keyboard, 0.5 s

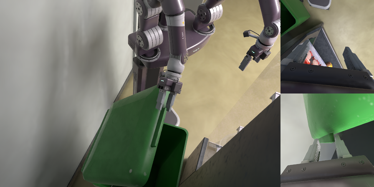R 135 825 446, -25 59 -77, 81 56 17, 43. L 573 824 702, 0 100 0, 85 0 52, 94. Camera 2113, 4 85 53, 100 -4 0

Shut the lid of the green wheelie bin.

R> d77 f79 s32 q12 j7 z4 L> d1
